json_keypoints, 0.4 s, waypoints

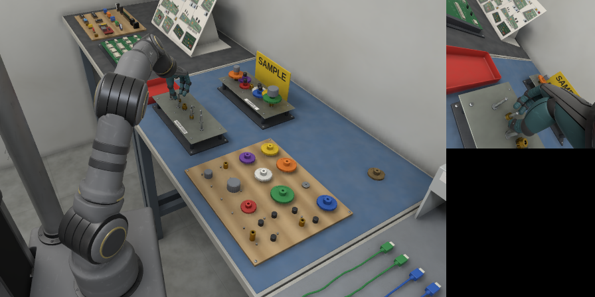R 307 486 65, 0 0 -100, 81 59 0, 18, tips 12 24 105, 20 55 105, 5 54 105. Base. Camera 179 -505 669, 20 74 -64, 97 -25 1
{"arm": {"points": [306.8, 486.0, 185.0, 291.9, 474.8, 64.9, 322.9, 497.2, 65.1], "thumb": [12.0, 23.8, 104.5], "index": [20.2, 55.0, 105.2], "middle": [5.0, 54.4, 105.2]}, "base": [0.0, 0.0, 0.000]}

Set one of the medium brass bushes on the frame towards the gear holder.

{"arm": {"points": [340.2, 353.3, 233.7, 325.7, 341.0, 113.7, 355.9, 364.3, 113.7], "thumb": [12.2, 23.5, 104.5], "index": [20.2, 55.1, 105.2], "middle": [4.9, 54.5, 105.2]}, "base": [0.0, -0.2, 0.000]}
